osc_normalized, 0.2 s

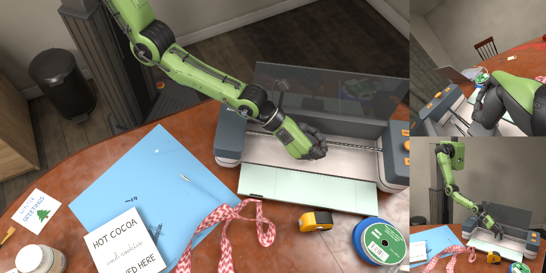R 719 -280 899, 73 44 -52, 51 -86 0, 0, tips 18 36 107, 19 51 108, 7 44 74, -10 40 66. Camera 597 -742 1634, -21 45 -87, 93 36 -3

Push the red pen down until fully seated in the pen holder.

[-0.012, 0.002, -0.068, 0.000, 0.000, 0.000, 1.00, 0.001, 0.011, -0.003, 0.000, 0.000, 0.000, 0.000, 0.000, 0.000, 0.000, 0.000, 0.000]
